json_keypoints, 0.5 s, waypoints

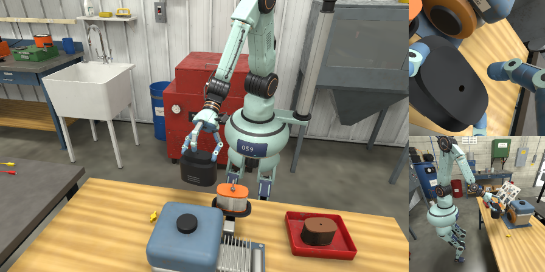R 472 -143 266, 80 -6 -60, 19 -92 35, 80, tips 0 -61 146, 19 10 142, -51 34 146. Base. Camera 1132 89 740, -82 -26 -51, -30 95 1
{"arm": {"points": [376.1, -135.8, 337.7, 462.3, -97.6, 248.2, 481.4, -189.2, 283.3], "thumb": [0.0, -61.0, 146.2], "index": [18.5, 10.3, 141.9], "middle": [-51.2, 34.4, 146.4]}, "base": [0.0, 0.0, 0.000]}

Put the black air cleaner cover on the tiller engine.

{"arm": {"points": [390.6, -72.8, 430.1, 473.2, -33.3, 341.7, 498.9, -107.9, 373.1], "thumb": [0.0, -40.8, 145.3], "index": [18.5, 10.2, 142.0], "middle": [-33.4, 8.5, 144.3]}, "base": [0.1, -0.1, 0.000]}
